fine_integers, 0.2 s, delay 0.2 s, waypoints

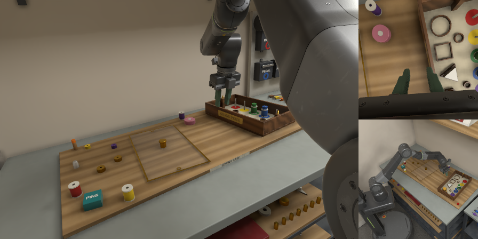R 766 25 115, 18 8 -98, 41 -91 0, 34. Base. Camera -32 171 381, 93 4 -38, 1 -100 -9
76624,2526,11465,-30150,-6542,-2955,3390,0,0,0

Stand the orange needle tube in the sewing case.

74313,13536,11246,-30017,-6616,-3484,3390,-8,-3,0
